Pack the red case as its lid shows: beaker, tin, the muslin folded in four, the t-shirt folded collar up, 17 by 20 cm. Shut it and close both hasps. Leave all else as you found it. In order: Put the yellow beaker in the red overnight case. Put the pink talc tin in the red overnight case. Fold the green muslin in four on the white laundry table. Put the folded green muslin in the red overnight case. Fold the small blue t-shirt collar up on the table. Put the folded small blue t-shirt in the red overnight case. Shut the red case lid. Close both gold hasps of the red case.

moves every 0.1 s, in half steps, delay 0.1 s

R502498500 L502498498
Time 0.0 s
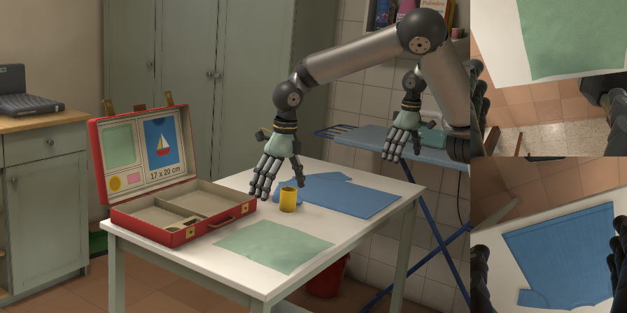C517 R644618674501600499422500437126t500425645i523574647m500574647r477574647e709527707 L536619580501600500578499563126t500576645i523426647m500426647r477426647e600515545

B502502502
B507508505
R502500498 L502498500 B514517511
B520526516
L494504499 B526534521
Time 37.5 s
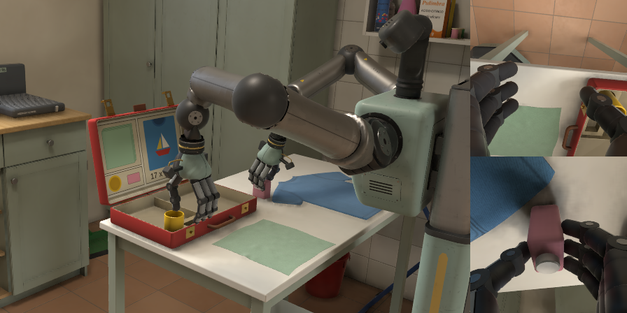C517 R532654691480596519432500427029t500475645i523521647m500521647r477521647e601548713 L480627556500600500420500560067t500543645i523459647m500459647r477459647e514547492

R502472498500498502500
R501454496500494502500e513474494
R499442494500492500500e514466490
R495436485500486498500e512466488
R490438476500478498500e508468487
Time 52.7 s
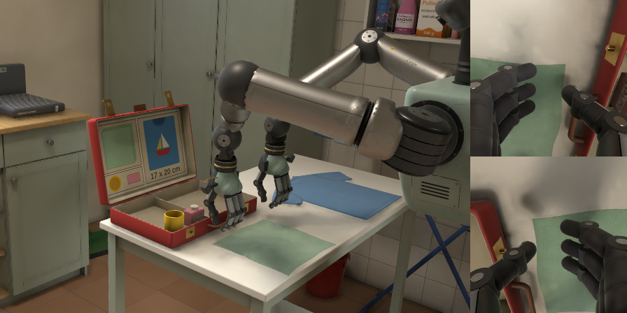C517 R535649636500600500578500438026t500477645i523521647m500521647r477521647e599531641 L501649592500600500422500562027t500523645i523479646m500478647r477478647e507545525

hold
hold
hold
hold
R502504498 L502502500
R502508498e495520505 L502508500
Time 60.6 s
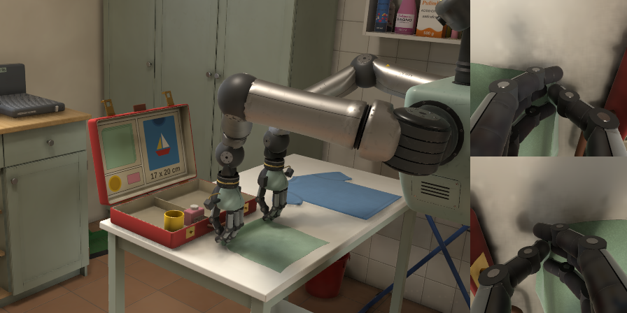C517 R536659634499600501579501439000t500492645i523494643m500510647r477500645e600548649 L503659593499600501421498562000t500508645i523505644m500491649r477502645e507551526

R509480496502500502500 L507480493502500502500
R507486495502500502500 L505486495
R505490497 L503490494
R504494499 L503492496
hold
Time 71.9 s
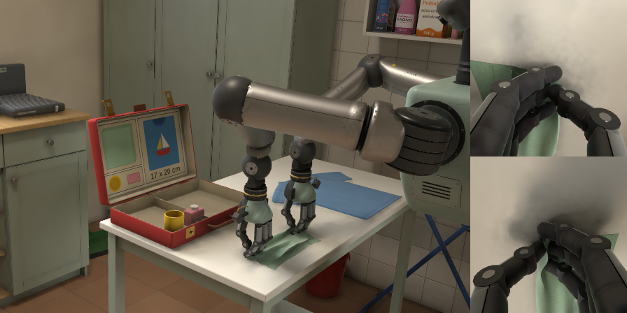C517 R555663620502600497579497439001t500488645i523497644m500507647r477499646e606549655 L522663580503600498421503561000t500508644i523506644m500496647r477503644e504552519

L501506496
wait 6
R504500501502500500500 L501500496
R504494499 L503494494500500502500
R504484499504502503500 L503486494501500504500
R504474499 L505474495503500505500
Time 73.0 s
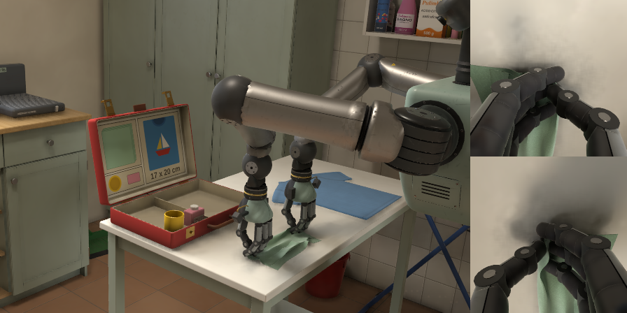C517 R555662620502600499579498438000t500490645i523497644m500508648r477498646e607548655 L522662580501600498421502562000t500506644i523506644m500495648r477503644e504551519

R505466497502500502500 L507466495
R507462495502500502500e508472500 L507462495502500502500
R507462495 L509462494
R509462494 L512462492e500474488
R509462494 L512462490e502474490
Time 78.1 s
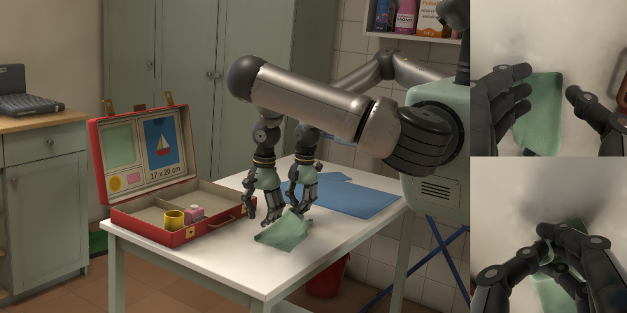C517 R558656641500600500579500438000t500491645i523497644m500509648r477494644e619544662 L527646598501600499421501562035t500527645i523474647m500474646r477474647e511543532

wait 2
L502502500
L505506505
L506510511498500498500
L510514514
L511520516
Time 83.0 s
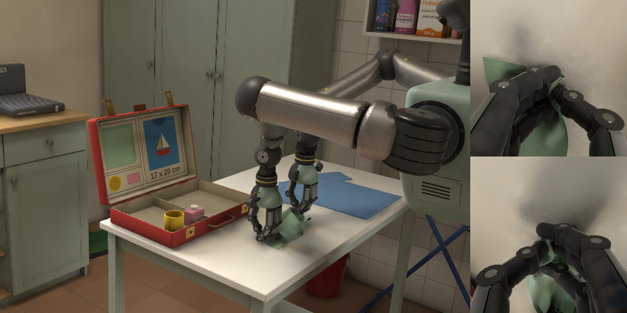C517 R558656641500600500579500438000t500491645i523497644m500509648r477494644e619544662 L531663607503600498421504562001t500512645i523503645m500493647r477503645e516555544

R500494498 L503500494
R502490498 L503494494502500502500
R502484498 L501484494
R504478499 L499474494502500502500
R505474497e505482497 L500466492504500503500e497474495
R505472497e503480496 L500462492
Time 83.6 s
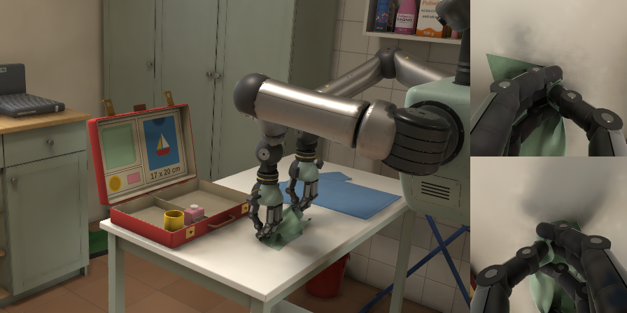C517 R559652641500600500579500438000t500491645i523497644m500509648r477494644e620541662 L531659606501600499421502562000t500510644i523504645m500492648r477505644e515551541

R505470497 L500460492502500502500
R504468499 L500460492
R504468499 L500460492
R505470497 L500460492
R503470496 L500460492
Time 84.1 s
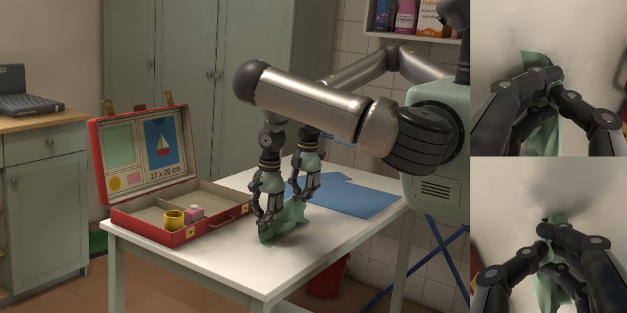C517 R560645641500600500579500438000t500491645i523497644m500509648r477494644e623537662 L531649604500600500421500562000t500510644i523505645m500492648r477504644e514544538

R503470496 L498460491
R505468497 L500462490
R505468497 L500460490
R505470497 L500460490
R505470497 L498462489
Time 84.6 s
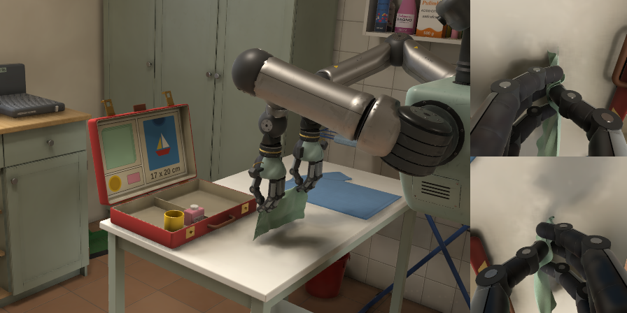C517 R560636640500600500579500438000t500491645i523497644m500509648r477495645e625532662 L530638602500600500421500562000t500510644i523505644m500492648r477504645e514538534

R504474499 L498468489
R504478499 L498472489
R504482499 L500478492
R504488499t500512494 L499486494
R504494501 L499494494
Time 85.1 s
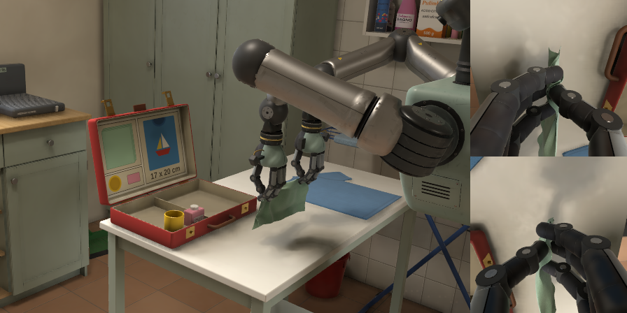C517 R561630640500600500579500438000t500491645i523497644m500509648r477497645e627530661 L530631601500600500421500562000t500510644i523505644m500492648r477503645e514534532

hold
hold
hold
hold
R503500505500496500500 L505498497500494500500e506492503
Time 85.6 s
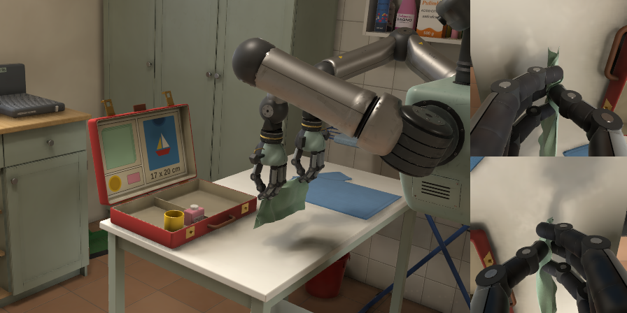C517 R561630640500600500579500438000t500491645i523497644m500509648r477497645e627530661 L530630601500600500421500562000t500510644i523505644m500492648r477503645e514534532

R502500511500490500500 L511498498500490500500e509486506
R501500516502486500500 L519498497500484500500e510486510
R500500522502480500500 L527500499500480500500e508494512
R497500526502474500500 L535500500500474500500
R495500528500470500500 L540502501500468500500
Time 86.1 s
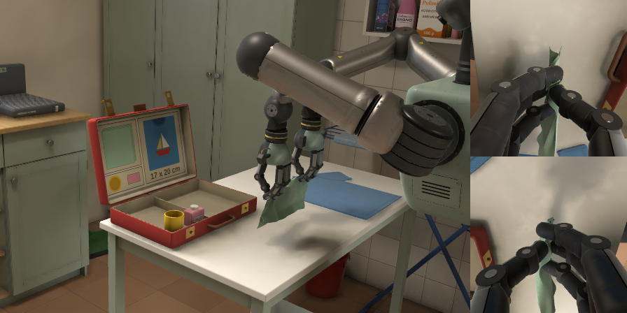C517 R560630644500600500586500450000t500491645i523497644m500509648r477497645e628529661 L535630601500600500414500551000t500510644i523505644m500492648r477503645e516531534

R494498529500468498500e491492492 L544500504500468500500
R493498527502468498500 L546500506500468500500
R492498523502468500500 L546500506500468500500e518498526
R492500521502470500500e494508501 L545500508500468500500e524486525
R492498521502470500500e495516505 L545498510500468500500e522492524
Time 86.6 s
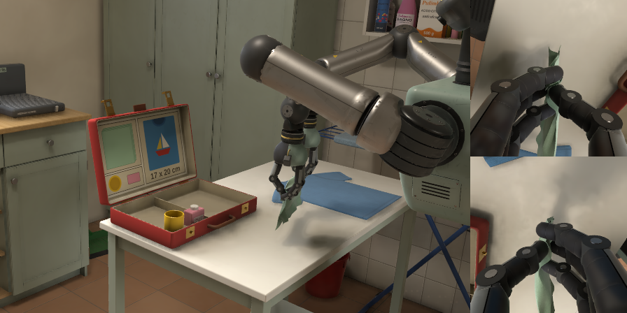C517 R558630650500600500597500474000t500491645i523497644m500509648r477497645e627528660 L545630603500600500403500526000t500509644i523505644m500492648r477503645e518532539

R492498519500468500500 L547500509500468500500e516506525
R491498517500468500500 L547500511500468500500e515510527
R489498514502468500500 L544500512502468500500e517510528
R492498513502468500500 L546500515502468500500e525500529
R492498511500468500500e490510500 L546498517500468498500e531490528
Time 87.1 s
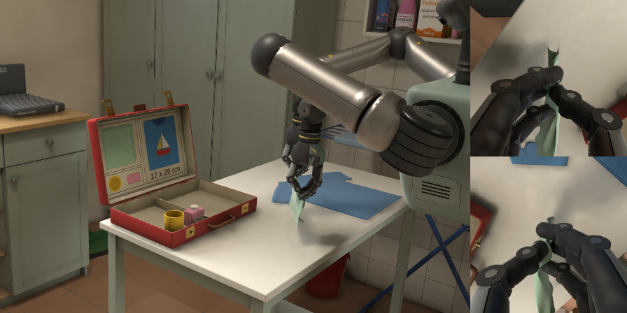C517 R555630656500600500600500507000t500491645i523497644m500509648r477496645e625528660 L559631607499600500400499493000t500509644i523505644m500492648r477504645e525532548

R492500511500468500500e491520504 L545498521500468498500e531496530
R492502511502468500500 L545500521500468500500
R493502507502470500500 L545502521500470500500
R489500502500468500500 L543502522502468500500
R492502500500468500500 L541504522502468500500
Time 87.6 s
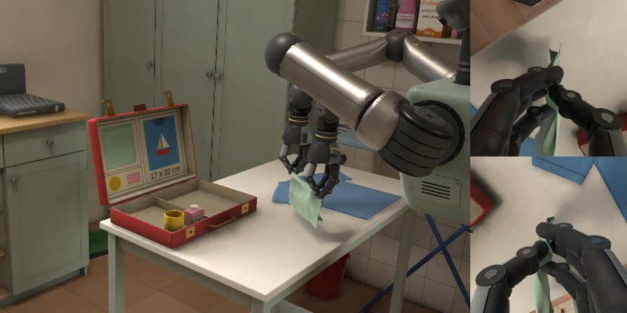C517 R553631659500600500593500537000t500491644i523497644m500509648r477495645e623530659 L571631614500600499407500463000t500509644i523505644m500492648r477504645e533533556

R492502499502470500500e488510498 L541504522500470500500
R491502496502468500500e487516502 L538504523500468500500e536504527
R491504494500468500500 L536504523502468500500e536494523
R492508490500470500500 L532506522502470500500e532502522
R490510486500470500500 L531510520502470500500e528516524
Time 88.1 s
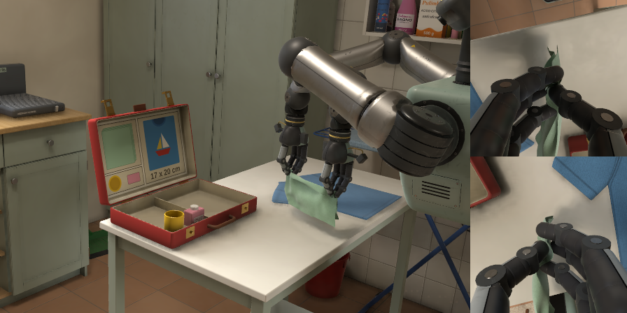C517 R550632659500600500578500562000t500491644i523497644m500509648r477495644e620532659 L581633621499600500422499437000t500509644i523505644m500492648r477505644e542535564

R491516484500472500500 L525516517500472500500e523522520
R492520486502478500500 L520520514500478498500
R496518489502484500500 L515518509502484500500
R496510489500488500500 L511512506502488500500
R500504492 L506506501
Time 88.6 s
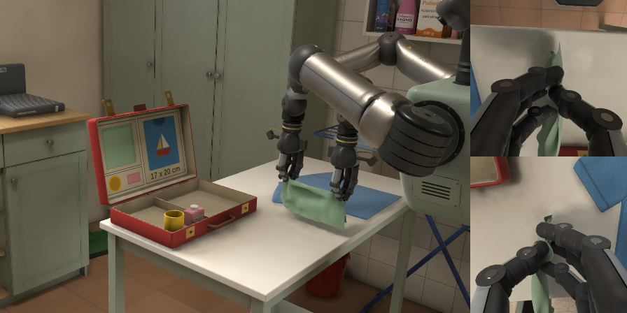C517 R548637656500600500563500578000t500491644i523497644m500509648r477494644e617533658 L587637625500600500437500422000t500509644i523506644m500492648r477505644e547540568

R501500496500498500500 L500500498500498500500
hold
L501498496
hold
hold
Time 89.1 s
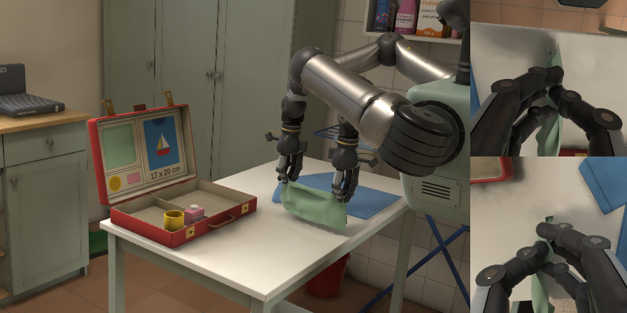C517 R548638656500600500562500579000t500491644i523497644m500509648r477494644e617533658 L587638626500600500438500421000t500509644i523506644m500492648r477505644e547540568

hold
hold
hold
hold
hold
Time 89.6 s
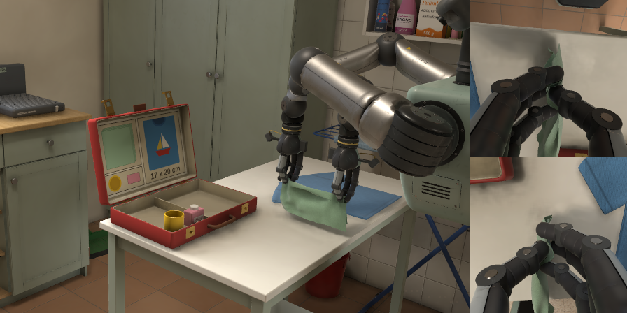C517 R548638656500600500562500579000t500491644i523497644m500509648r477494644e617533658 L587638625500600500438500421000t500509644i523506644m500492648r477505644e547540568

hold
hold
R499504496 L499504496
R497510493502500498500 L497510493502500498500
R496516491 L496516491
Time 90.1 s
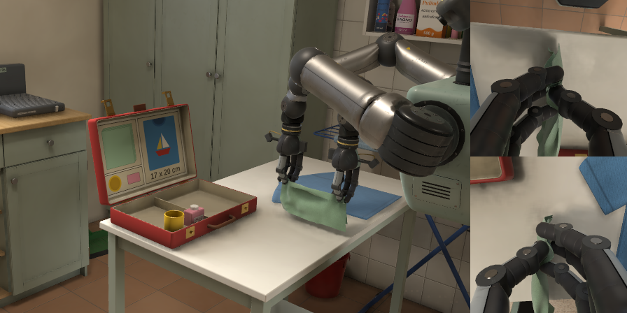C517 R548639656500600500562499579000t500491644i523497644m500509648r477494644e616534657 L587639625500600500438500421000t500509644i523506644m500492648r477505644e546541568

R492520488505500497500e478524496 L492520486505500497500
R489524484507500495500e471536494 L489526482507500495500
R484526479507500495500e462528485 L484528479507500495500
R480526476507500495500e456520475 L482528474507500493500
R480524476509500494500 L483526472509500494500
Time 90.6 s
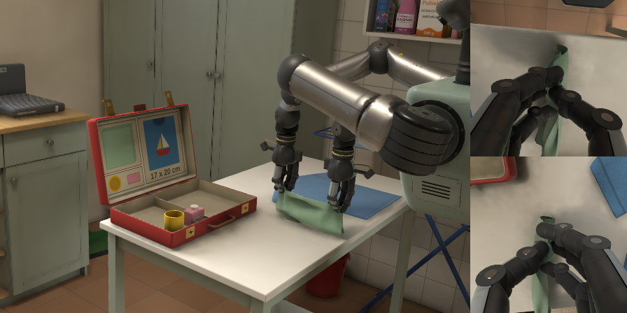C517 R545646652504600505561493579000t500491644i523497644m500509648r477494644e608540654 L584646621504600506438507421000t500509644i523506644m500492648r477505644e537545564

R479522472509500494500 L481524470509500494500
R478520474509500494500 L481522470507500493500
R478520474509500494500 L479522470507500493500
R478522474509500494500 L479522470509500494500
R478520474509500494500 L481520470510500492500
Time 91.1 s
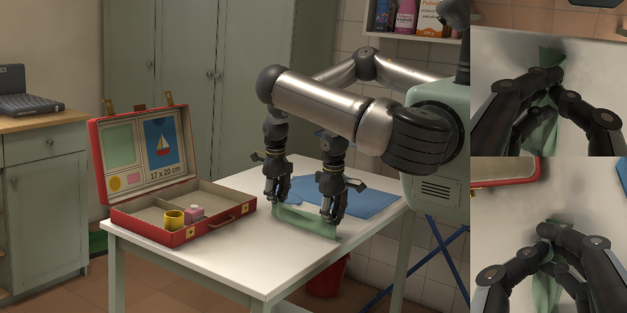C517 R539652645511598514561483578000t500491644i523497644m500509648r477495644e596545644 L578653614510598514439517422000t500509644i523506644m500492648r477505644e525551554

R477520471509500494500 L479520470508500491500e459516458
R477516471509500494500 L479518470507500493500
R477516471509500494500 L480518468509500494500
R477516471509500494500 L480518468509500494500
R477514471509500494500 L478516467507500493500
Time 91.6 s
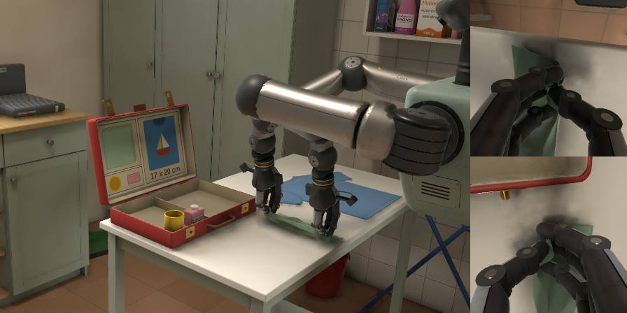C517 R533658637517596522559472576000t500492644i523497644m500509648r477495645e585551630 L572658606517596522441528424000t500509644i523506644m500492649r477505644e514555542

R477512471509500494500 L478512467507500493500
R479510472509500496500 L480512468507500493500
R480510474509500496500 L483512470507500495500
R484506479507500495500 L486508477505500495500e481510462
R487504483 L489504482503500496500e487502471
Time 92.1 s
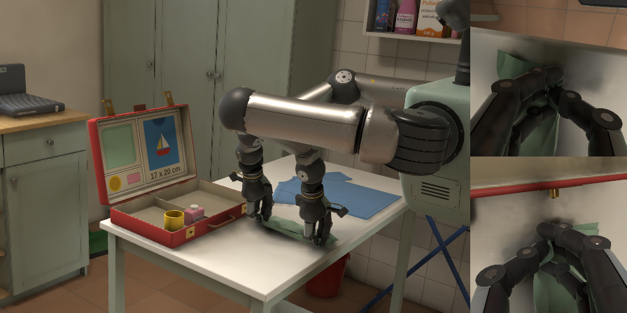C517 R527661629523593529557464574000t500492644i523497644m500509648r477496645e577558614 L567661599522593528443536426000t500509644i523506644m500492649r477504644e507559528

R492502490502500500500 L492504486502500498500
R500502498
R502496502502500500500
L504500499500500500500
hold
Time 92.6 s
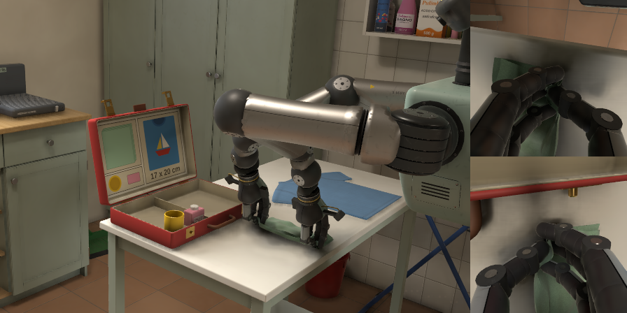C517 R526662628523593530557463573000t500492644i523497644m500509648r477496645e576561611 L565662597523593530443538427000t500509644i523506644m500492649r477504644e506560525

Rt500511495m500488495r500498499 Lt500490495r500502499
Rt500503497i500507502m500496497r500506501 Lt500497498i500492502m500504497r500494501
Rt500489500i500520503m500509499r500518502 L502500500t500510500i500481502m500491498r500485501
Rt500480501i500526503m500517499r500530502 Lt500520501i500469503m500484498r500473502
R506498501t500478501i500520501m500520499r500526501 Lt500522501i500476501m500481499r500476501
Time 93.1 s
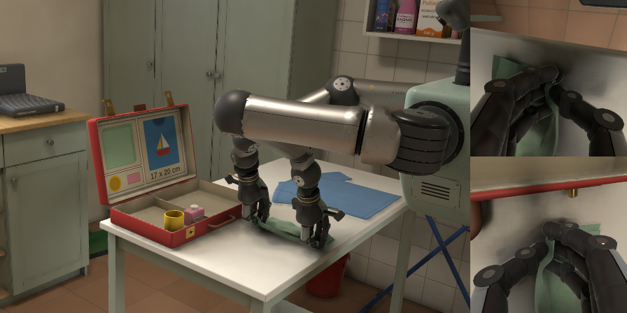C517 R526662628523593530557463573012t500485644i523512646m500515647r477510646e576561611 L565662597523593530443538427011t500515644i523491646m500486647r477492645e506560525

Rt500485501i500516500m500514499r500519500 Lt500516501i500483501r500482501
R504498499m500506500r500509500 Lt500514501i500490500r500489500
Rt500495500i500506500m500502500 Lt500512502m500497500
Rr500501500 Lt500513502
Rt500495501 Lt500513502
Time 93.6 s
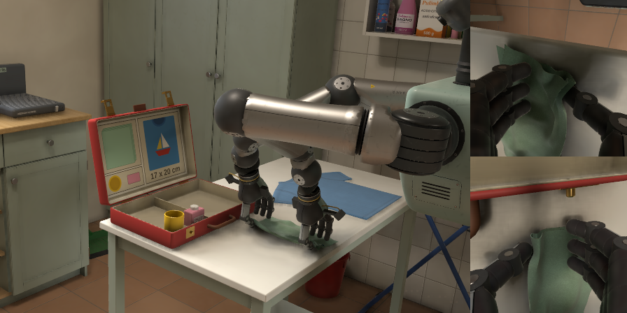C517 R526661628523593530557463573038t500472644i523527646m500528647r477528647e576560611 L566661598523593530443538427035t500525643i523472647m500472647r477473646e506559525

L500504498t500513502
R504500499498500500500t500495501 L500504498498500502500t500514503
R504498499496500501500t500495501 L500502498495500503500
R504498501495500505500t500495501 L500500498495500505500t500514503
R504496501495500507500t500495501 L500500500493500505500
R504494501491500506500t500496501 L500500500491500506500
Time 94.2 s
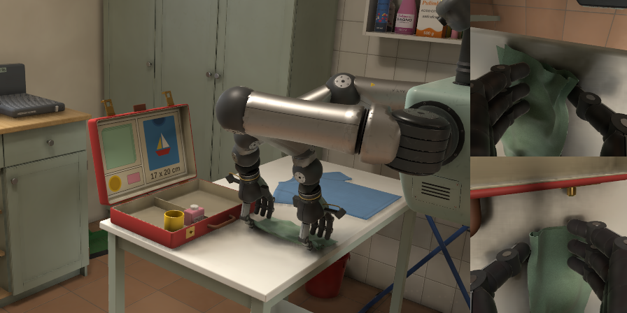C517 R526661628521594527558466574041t500470645i523528646m500528646r477528647e577558616 L566660597521594527442534426041t500530645i523472647m500472647r477472646e507558528

R504492501488500508500 L500498500490500508500
R504490501488500510500t500501500 L500494498488500510500
R502486498486500512500t500503500 L500488498486500512500t500504501
R501476496486500512500 L500476498485500514500t500496500
R501466496486500512500 L502464498485500514500t500491499
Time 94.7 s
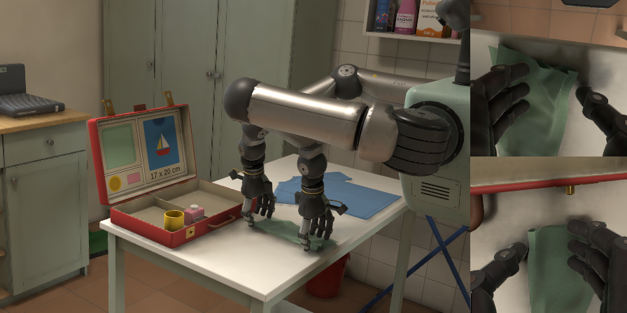C517 R526659628512598516560479577042t500468645i523528646m500528646r477528647e583552628 L565659597513598516440521423050t500540646i523472647m500472647r477472646e512552538

R506454499483500513500 L506452503485500514500t500491499
R509444508483502515500 L511446508483500513500t500493499e544448547
R514446513483500513500 L515446515484498511500
R517456515488500508500 L515454517488498510500
R510472510493500505500 L511472508493500507500
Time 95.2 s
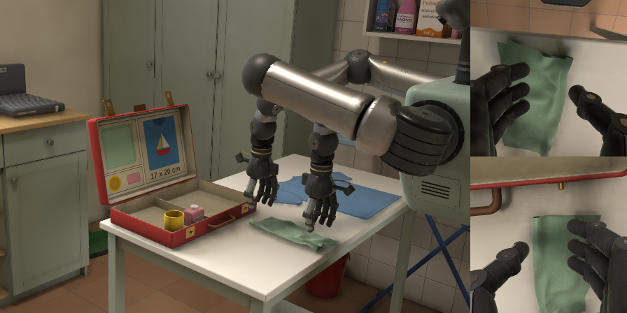C517 R527646629501600502561498579041t500470645i523528646m500528646r477528647e595543643 L567646599502600502439503421041t500530645i523472647m500472647r477472646e522540548

hold
R501498496
R501500496
hold
hold
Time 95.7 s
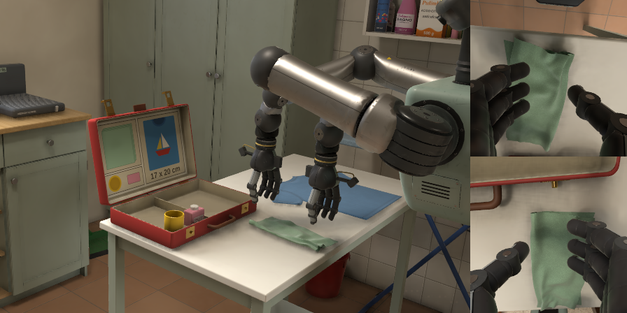C517 R528644630500600500561500579041t500470645i523528646m500528646r477528647e596543644 L567644599500600500439500421040t500530645i523472647m500472647r477472646e524539550

R504500499 L502500500
R504500499
hold
hold
R506498503500506500500t500500499i500501500m500501500r500501500 L499498496500506500500t500501500i500499500m500499500r500499500
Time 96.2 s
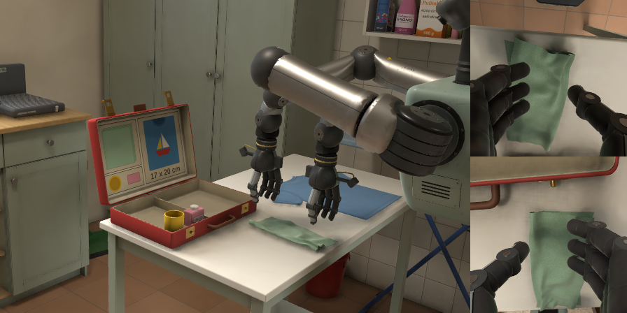C517 R528644630500600500561500579041t500470645i523528646m500528646r477528647e597543644 L567644600500600500439500421040t500530645i523472647m500472647r477472646e524539550

R509498506500512500500 L495498493500512500500
R514500511498516500500 L492500490502518500500
R520500514498522498500 L490500488502522500500
R528500515498530498500 L486498485502528502500
R532500514498534500500 L481498484502534502500
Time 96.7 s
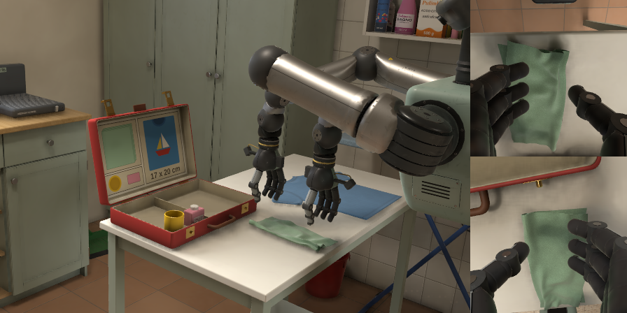C517 R531644633501600499573500569041t500470645i523528646m500529647r477528647e600544648 L565644598500600501427500431042t500531645i523471647m500471647r477471646e522538547

R534500514498536500500 L478500486502536502500
R534500514498536500500 L478502490502536500500
R535502511498536500500 L477502492502536500500e491490482
R535502507498536498500 L477502494502538500500e491488482
R536502503496536499500 L476502496502536502500
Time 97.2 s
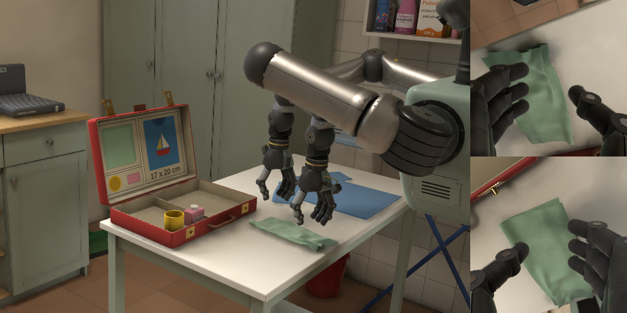C517 R540645638501600498591500540041t500470644i523528646m500529647r477528647e608546656 L559645595499600503408500460042t500531645i523471647m500471647r477471646e519535542

R535502500496536499500 L476502498502536502500
R535504500498536500500 L475504501502536500500
R533502498498536500500 L475502503502536500500
R532504494498536500500e526500515 L477504504502536500500
R532504492498538500500e522488510 L479504506502536500500
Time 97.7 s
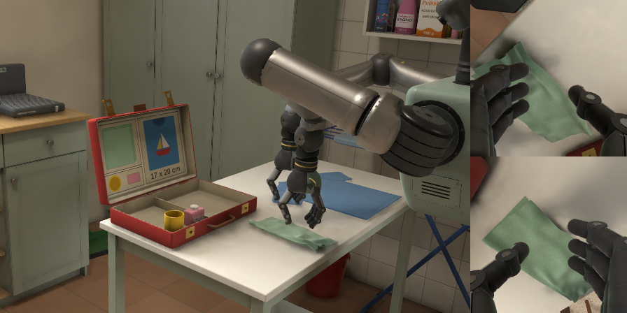C517 R548646638500600495599500511041t500470644i523528646m500529647r477528647e616549661 L553646595499600505401500490042t500531645i523471647m500471647r477471646e518535539

R530506489498536500500e521496510 L478504510502536500500
R529508487498536500500 L479506512502536500500
R527510485498536500500 L481508515502536500500
R524510482498536502500 L483510515502536498500e505500507
R522512480498536502500 L485512517502536498500
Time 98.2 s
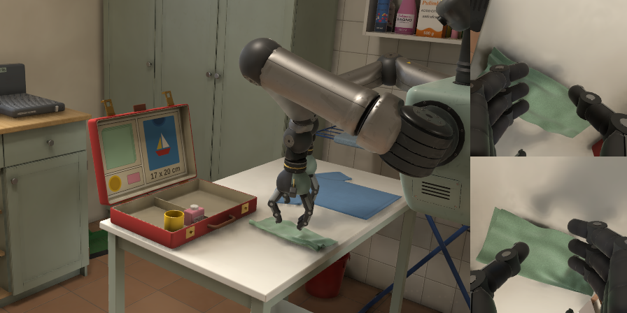C517 R557648636498600494596500473041t500470644i523528646m500529647r477529647e623550665 L546648599502600506404500527042t500531645i523471647m500471647r477471646e517534538

R522512478498536502500 L488512520502536500500
R519514477498536502500 L492514521502536500500
R514514478498536500500 L492514519502536500500
R510514479498532500500 L495512517502532498500
R506510481498526502500 L497510514500526498500
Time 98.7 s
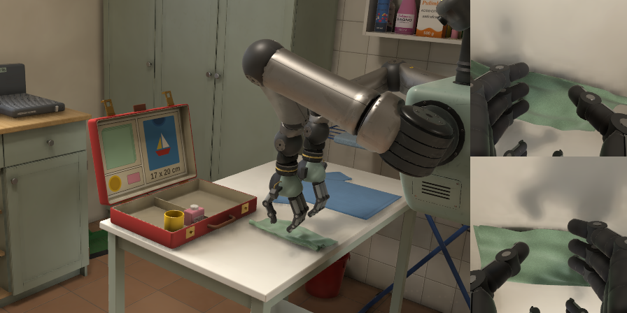C517 R561652631495600494582500442041t500470644i523528646m500529647r477529647e626555667 L543652605505600507418500558042t500531645i523471647m500471647r477471646e519536542

R505506485498518502500 L498508510500518500500
R504504489500512500500 L499506508502514500500
L502502502
R501500496500502500500
hold
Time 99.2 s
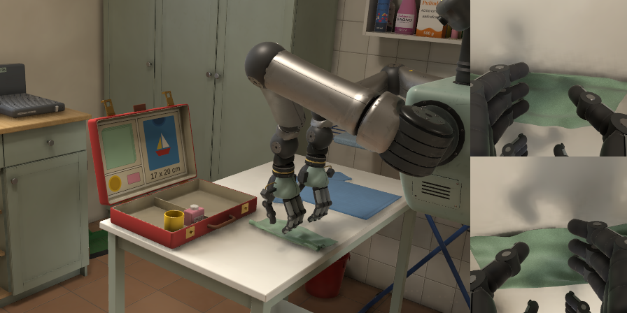C517 R562654628494600494573500432041t500470644i523528646m500529647r477529647e626556667 L543654607506600507427500568042t500531645i523471647m500471647r477471646e520537544

hold
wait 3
R498498498 L499498496
hold
hold
hold
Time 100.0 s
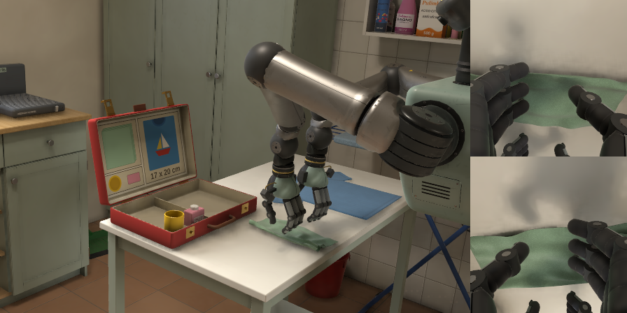C517 R562654628494600493573500432041t500470644i523528646m500529647r477529647e626556667 L543654607506600507427500568042t500531645i523471647m500471647r477471646e520537544

R501500496 L504500501
R499502494502500498500 L506504503498500502500
R497506493 L506508503
R497510493503500496500 L506510503498500502500
R497516493503500496500 L507514505497500504500
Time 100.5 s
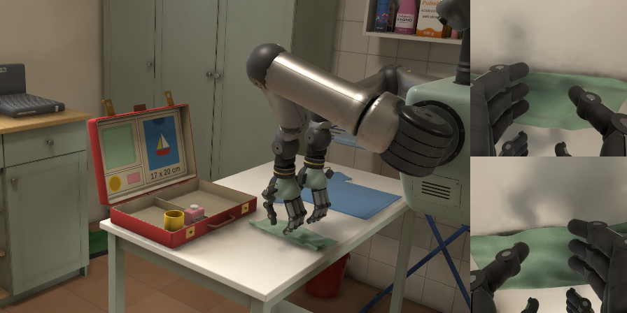C517 R561656627495600495573500432041t500470644i523528646m500529647r477529647e624557666 L544656608505600505427500568042t500531645i523471647m500471647r477471646e521538546

R495518493503500496500 L509518506495500503500
R497520495 L507522505
R498522498502500498500 L506522501498500502500
R499520496e483504491 L502518500
R499516496500500498500e489504496 L500516498
